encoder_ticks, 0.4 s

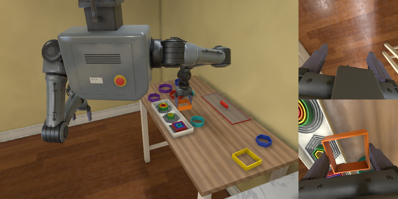R joints 67 48 -95 88 -67 -15 -72, 468 -304 954, 1 0 -100, 33 -94 0, 85. L joints -33 2 6 132 27 -101 -30, 231 316 971, 0 0 -100, 0 -100 0, 94. Torso joints 608. Base. Camera -834 -284 1753, 85 14 -51, 13 -99 -5
2813,2593,971,3048,1282,1882,1231,85,1671,2068,2115,3554,2351,903,1704,94,608,0,0,2048

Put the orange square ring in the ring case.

2758,2678,954,3249,1303,1793,1279,82,1671,2069,2114,3554,2351,904,1705,94,608,0,0,2048
